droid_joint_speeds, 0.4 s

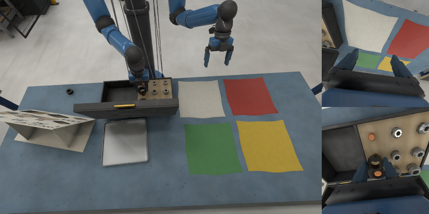R joints -30 16 87 -3 -98 30, 492 12 124, 9 0 -100, 0 100 0, 45. L joints 33 3 120 11 -106 -28, 445 405 224, 34 0 -94, 0 100 0, 94. Torso joints 837. Base. Camera 958 106 788, -46 0 -89, 8 100 -4

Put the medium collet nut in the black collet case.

[0.00, -0.01, -0.09, 0.00, 0.10, 0.00, 0.63, 0.00, 0.00, 0.00, 0.00, 0.00, 0.00, 0.00, 0.000, 0.000, 0.000, 0.000]
